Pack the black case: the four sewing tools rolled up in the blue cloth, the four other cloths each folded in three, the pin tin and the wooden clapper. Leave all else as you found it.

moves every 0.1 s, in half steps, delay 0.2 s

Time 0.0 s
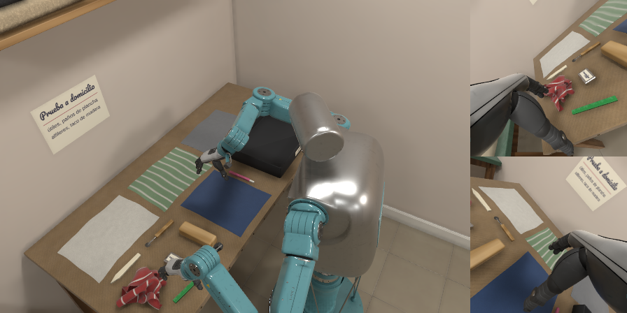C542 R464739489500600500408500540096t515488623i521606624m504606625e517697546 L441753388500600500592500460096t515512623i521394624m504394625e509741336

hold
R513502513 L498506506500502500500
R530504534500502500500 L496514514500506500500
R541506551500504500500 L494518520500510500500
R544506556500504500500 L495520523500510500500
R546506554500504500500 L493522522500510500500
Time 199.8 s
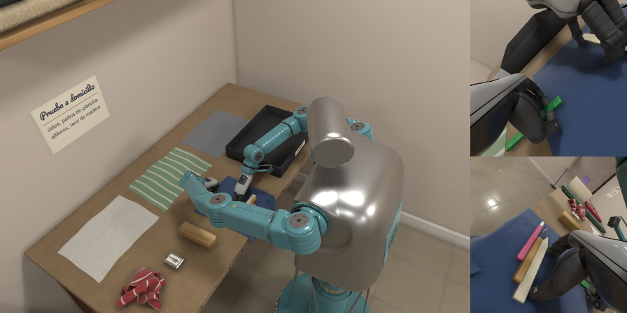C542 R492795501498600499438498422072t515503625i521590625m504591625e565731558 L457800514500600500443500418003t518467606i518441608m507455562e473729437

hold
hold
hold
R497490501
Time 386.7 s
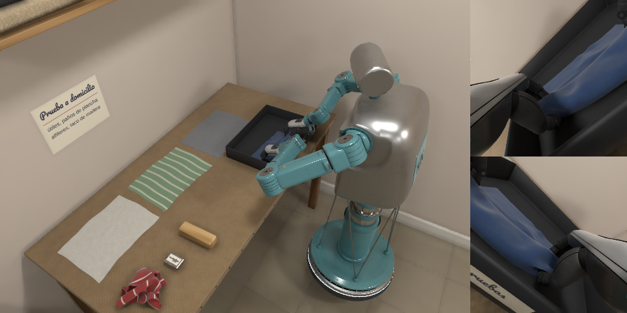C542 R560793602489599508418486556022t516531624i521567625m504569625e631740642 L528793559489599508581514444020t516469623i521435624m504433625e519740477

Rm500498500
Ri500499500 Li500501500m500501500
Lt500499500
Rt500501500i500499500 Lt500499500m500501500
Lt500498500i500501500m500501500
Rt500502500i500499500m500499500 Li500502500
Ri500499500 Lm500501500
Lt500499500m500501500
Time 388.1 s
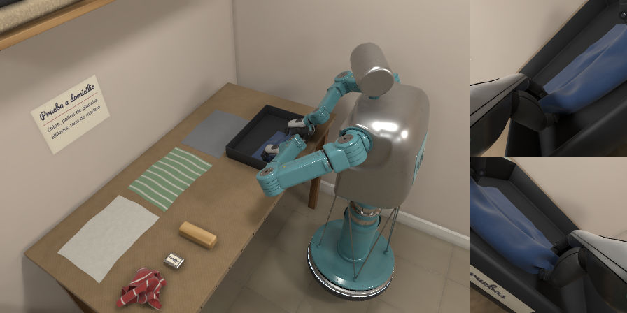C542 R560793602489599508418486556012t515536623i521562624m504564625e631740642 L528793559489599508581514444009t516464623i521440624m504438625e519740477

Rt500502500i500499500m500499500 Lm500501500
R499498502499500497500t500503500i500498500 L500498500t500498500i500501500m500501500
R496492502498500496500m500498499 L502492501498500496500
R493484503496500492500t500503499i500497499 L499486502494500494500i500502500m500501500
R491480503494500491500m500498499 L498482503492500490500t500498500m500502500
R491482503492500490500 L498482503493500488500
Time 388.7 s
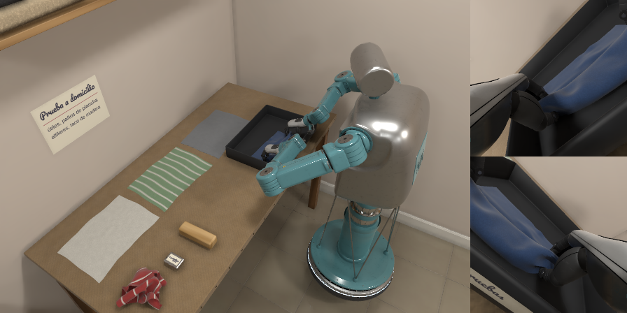C542 R560793602490599507418488556008t516539623i521560624m504563625e631739642 L528793559490599507582513444006t516462622i521442624m504440625e519739477

R492484504492500487500i500499500m500499500 L498482503492500487500t500498500i500502500
R493484503490500486500 L498486503490500486500m500502500
R493488503489500483500 L497488505489500483500t500498499i500503499
R495490504487500480500 L495490504487500480500t500497499
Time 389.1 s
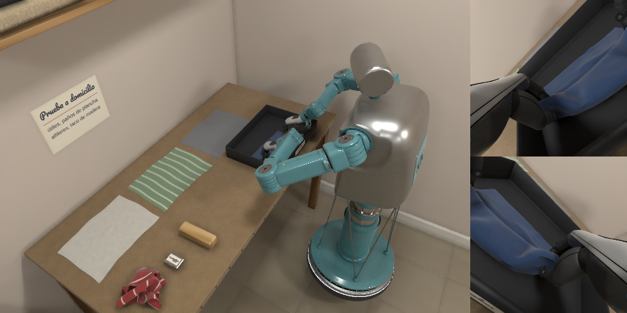C542 R558789603498600502418497557004t516540622i521558624m504561624e629736643 L528789560498600502582503443003t516460623i521443624m504441625e518736478

R494492506484500477500 L493492503484500477500m500502499e493478514
R494494506482500473500 L493492503481500475500e492478519
R494494506481500471500 L495494504480500472500e496482521
R493492503481500471500 L494494506479500470500
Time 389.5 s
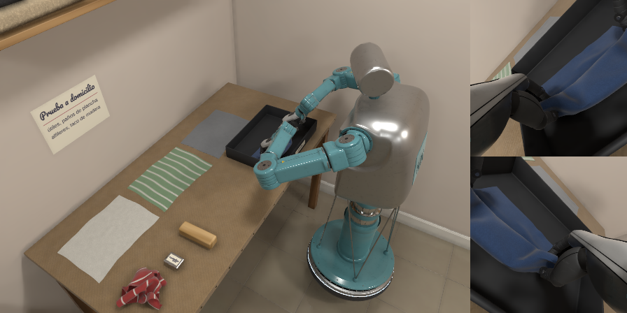C542 R558787603512599492419514556004t516540622i521558624m505561624e627733643 L528787560512599492581486444002t516460623i521444624m504443625e517733481

R493494503479500470500 L492494504481500468500
R495498504479500470500 L492496504479500470500
R494500506479500470500 L493500503479500470500
R495500504479500470500e469492485 L495500504479500470500
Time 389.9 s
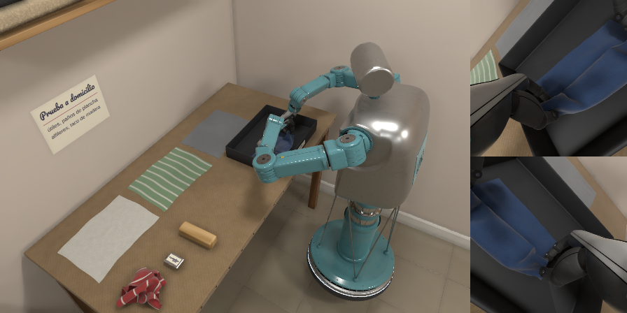C542 R557786603533592478424540552004t516540622i521558624m505561624e622730641 L527786560533592477575460448001t516460623i521444624m504443624e516730486

R496500502481500471500 L495500504480500472500
R496502502482500473500 L496502502482500473500
R499504502482500473500 L499504502482500473500
R500506500482500473500 L500506500482500473500
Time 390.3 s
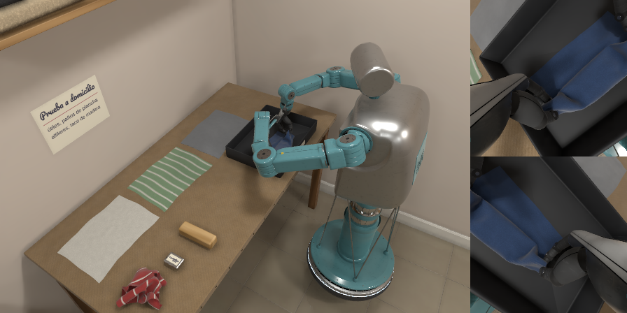C542 R557785604552578465436563544004t516540622i521558624m505561624e616729638 L527785561552578464564437456001t516460623i521444624m504443624e517730493

R500508500482500473500 L500508500480500472500
R501510498483500472500 L501510498480500472500
R501510498483500472500 L504510498482500473500
R504508498483500475500 L504508498483500475500
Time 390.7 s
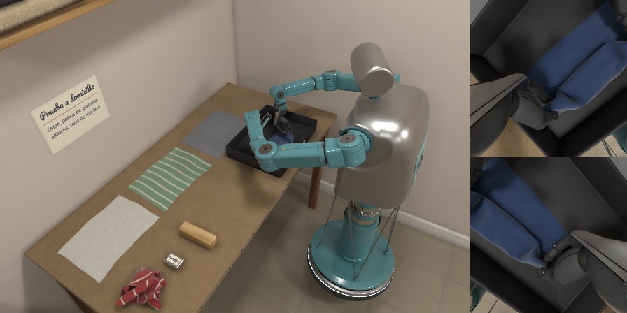C542 R557785603566560455450580534004t516540622i521558624m505561624e609730632 L527785560566560455549420466001t516460623i521444624m504443624e520731502

R504508498484500477500 L504508498484500477500
R504508498487500480500 L504508498486500481500
R501508498489500483500 L501508498488502485500
R501504498493500488500 L501504498492502490500
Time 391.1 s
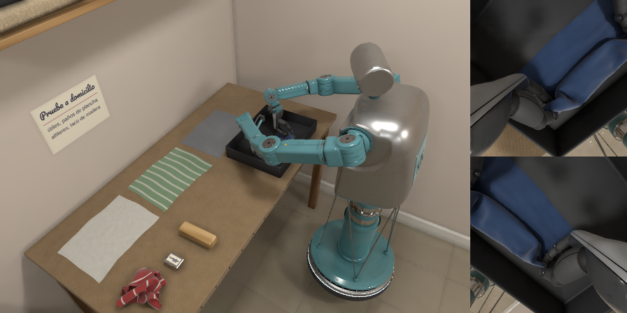C542 R558787603575541448467591523004t516540622i521558624m505561624e602732624 L528787560576540448533408477001t516460623i521444624m504444624e525732512

hold
hold
hold
R508500496 L506500494
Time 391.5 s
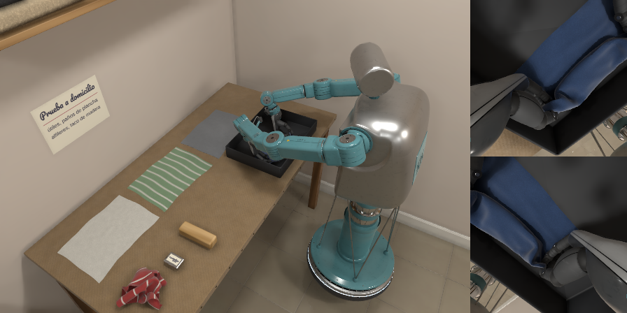C542 R559787602578531446475595518004t516540622i521558624m505561624e597732618 L529787559578531446525405482001t516460623i521444624m504444624e528732518

R517500489 L515500488
R524500485498500499500e524502533 L523500484499500497500e480502465
R525498483e524496533 L525498483e479496467
R525498483e523500527 L525498483e483498467
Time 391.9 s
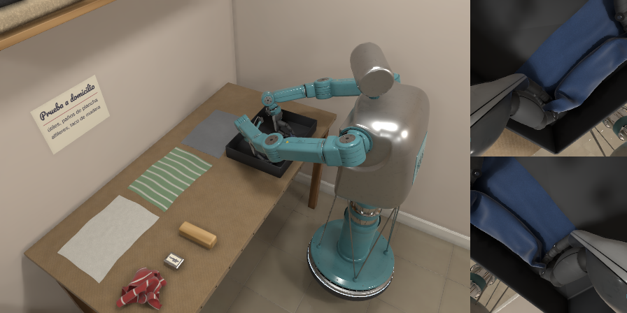C542 R560787601578531446475595518004t516540622i521558624m505561624e599733621 L530787558578531445526405482001t516460623i521444624m504444624e527733515

R525498483498500499500e522506522 L525498483498498499500e488504471
R519500486 L519500486
R513500492 L511500491
R504504498 L504504498
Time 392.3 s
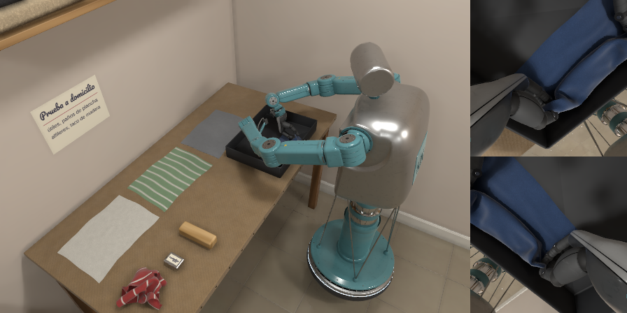C542 R566787598579530446475595517004t516540622i521558624m505561624e604733626 L536787555578530445525405483001t516460623i521444624m504444624e523733508

R499510502502500501500 L499510502502500501500
R495514504502500504500 L495514504503500502500
R492514504502500504500t500501500 L493512503502500504500
R491512506502500504500i500499500m500502501 L491510506502500504500
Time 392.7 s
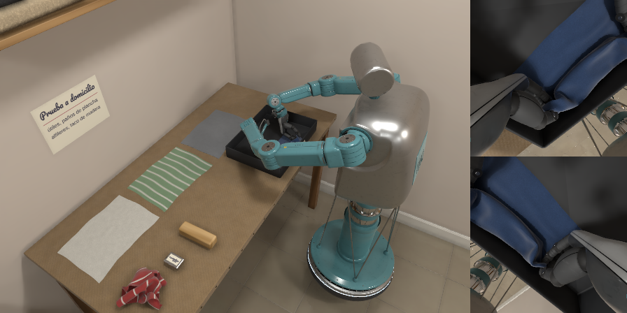C542 R567788597579530446475595517003t516540622i521558624m505560624e606734627 L537788554578530446525405483001t516460623i521444624m504444624e523734507

R487510508t500501500 L487508508
R486508510t500501500 L484506509i500503500
R485508512t500502500i500498500m500505502 L483506511500500500500t500496499
R484508513 L482506512
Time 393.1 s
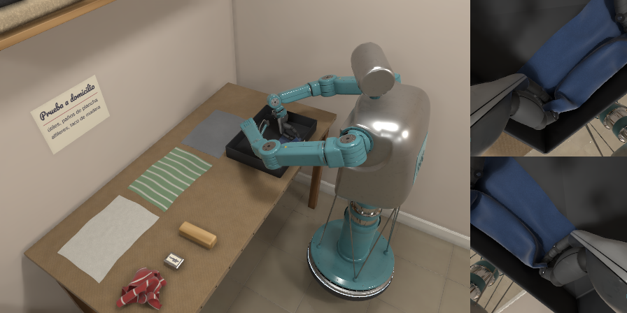C542 R565789598578534447472594519000t516541622i521557624m505554623e605734627 L536789555578533446527406481000t516461623i521444624m504447623e523734508

R481506514500500500500t500502500m500505502 L482506512t500495499m500498501
R481506514t500503500i500497500m500505502 L481506511i500503499
R481506514m500504501 L481506511500500500500t500494499
R485506512t500503499i500496499 L481506511m500499500
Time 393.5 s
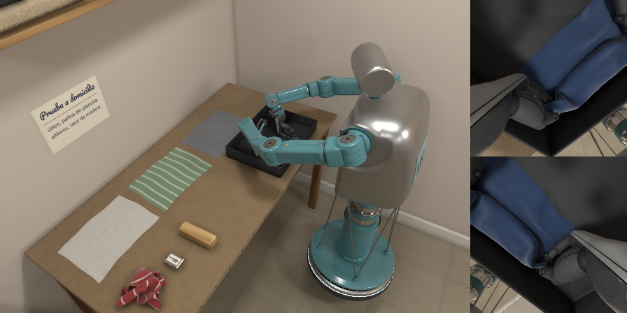C542 R562789600578534447472594519000t516542623i521557624m505553623e602733624 L533789557578534447528406481000t516461623i521445625m504447624e525733511

R486506510t500504499m499503502 L484506509i499504499
R489506509 L488506507t500493498
R490506508500500500500 L489504505i499505499m500499500
Rt500505499i499495499m500503501 Lm500499500
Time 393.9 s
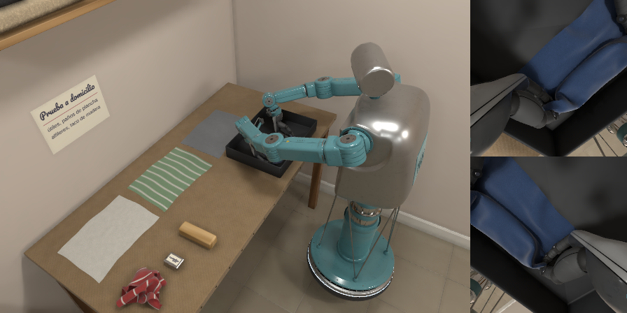C542 R559789602577534447472594519000t516542623i521556625m505552623e598732620 L529790559577534447528406480000t516461624i521445625m504448624e527732516

Li500505498
Rm500503501 Lt500492498
Rt500506498i500494498m500502501
hold
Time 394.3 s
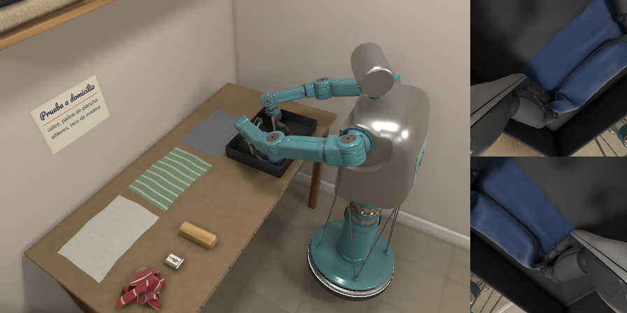C542 R558790603577535447471594520000t515542624i521556625m504551623e597732618 L528790560577534447528406480000t516461624i521445625m504448624e528732518

hold
Lm500501500
hold
Li500505498
Lt500492497
L498504499
hold
Rt501507498i499494498 L498504499500500500500t500491497i499506498
R499498502502500504500i499493498 L497498501502500504500t500490497
R496490502506500509500 L496490502506500509500
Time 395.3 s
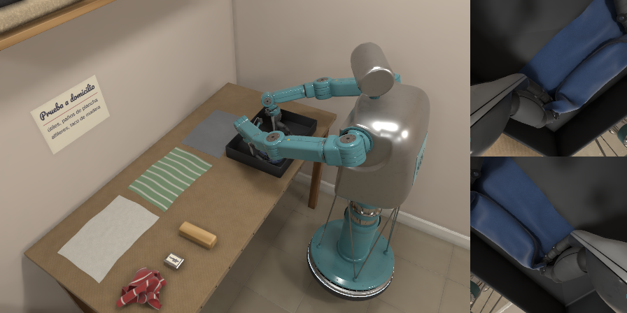C542 R558790603577535447471594520000t515542624i521556625m504551623e597732618 L528790560577534447528406480000t516461624i521446625m504448625e528732518

R494484506508500513500t501508497m500501500 L495484504510500514500
R495482504511500517500 L493482503512500515500
R496488502511500519500 L494486501512500518500
R496492502513500520500 L496492502514500519500
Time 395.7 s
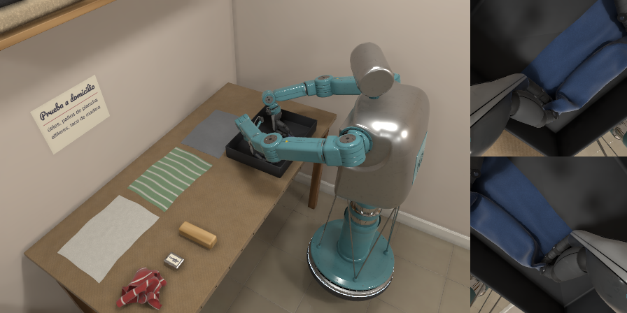C542 R557788604575541449466591523000t515542624i521556626m504553624e600731623 L527788561575541448534409476000t516461624i521445625m504446625e525731513

R495496504514500522500e528486533 L495496504514500522500
R495496504516500523500 L495496504516500523500e482486462
R495496504517502525500 L495496504518500527500
R496496502517502528500 L493496503520498528500
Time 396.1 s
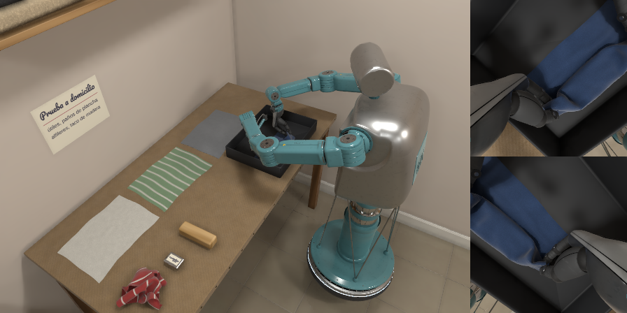C542 R556787604568557454453582532000t515543624i521556626m504552624e606729630 L526787561568557453546418468000t516461624i521445625m504446625e521729505

R498496503519500529500 L496496502520498528500
R498496503522500529500 L496496502519500529500
R496496502521500530500 L496496502519500529500
R496496502519500529500 L496496502521500530500
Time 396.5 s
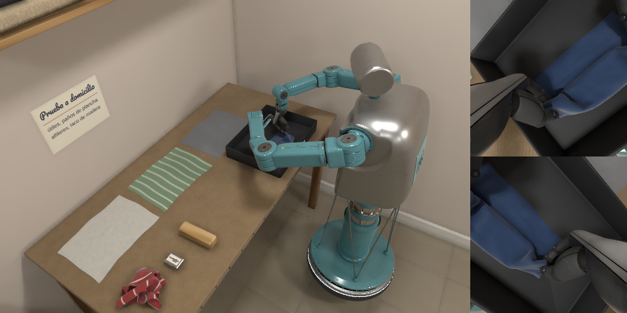C542 R554787605554575462438566542000t515543624i521556626m504552624e613727637 L525787562555575463562434457000t516460624i521445625m504446625e517727497

R496498502519500529500 L497498501522500529500
R496498502519500529500 L497498501520500528500
R496498502520500528500 L497498501518500527500e496496478
R498498503518500527500e517496511 L498498503518500527500
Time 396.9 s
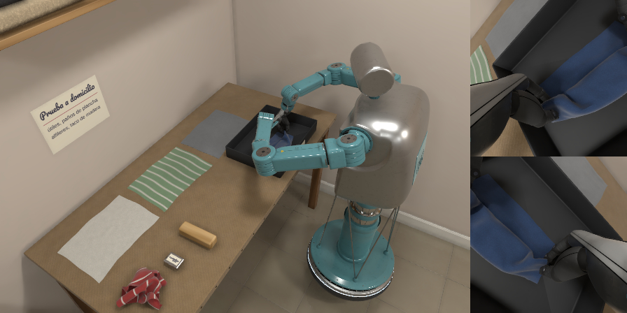C542 R553786606536590475426544551000t515543624i521556626m504552624e618726641 L523786563536590475574456449000t516460624i521445625m504446625e515726489

R499500502517500525500 L499500502517500525500
R499498502515500524500 L499500502515500524500
R500500500514500522500 L499500502514500522500
R499500502514500519500 L499500502514500519500
